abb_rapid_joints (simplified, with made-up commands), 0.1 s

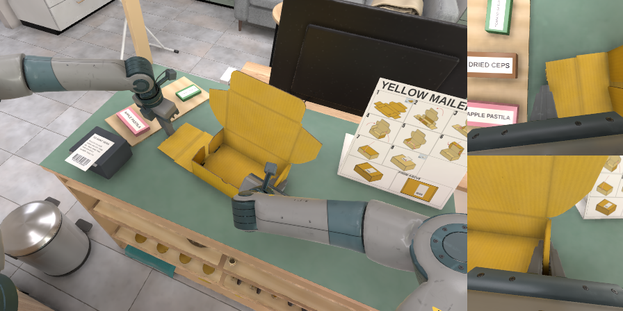R joints 107 7 -122 112 42 -75 123, 681 32 820, 79 3 -62, 1 -100 -3, 10. L joints 114 61 -121 101 93 -68 40, 634 430 818, 21 -2 -98, 3 -100 2, 0. Torso joints 543. Base. Camera 247 -75 1490, 51 33 -79, 58 -81 4
T_ROB_R: MoveAbsJ [106.5,6.8,-121.9,111.8,41.5,-74.7,122.8], v10, fine, tool0;
T_ROB_R: g_MoveTo 9.6;
T_ROB_L: MoveAbsJ [113.6,60.6,-120.8,100.7,92.5,-68.1,40.0], v10, fine, tool0;
T_ROB_L: g_MoveTo 0.0;
Set_torso [542.7];
Set_base [0.0,0.0,0.0];

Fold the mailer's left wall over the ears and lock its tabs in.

T_ROB_R: MoveAbsJ [105.1,6.0,-123.2,111.9,37.2,-77.0,125.8], v60, fine, tool0;
T_ROB_R: g_MoveTo 8.4;
T_ROB_L: MoveAbsJ [114.6,62.3,-119.1,99.4,99.3,-66.6,35.9], v100, fine, tool0;
T_ROB_L: g_MoveTo 0.4;
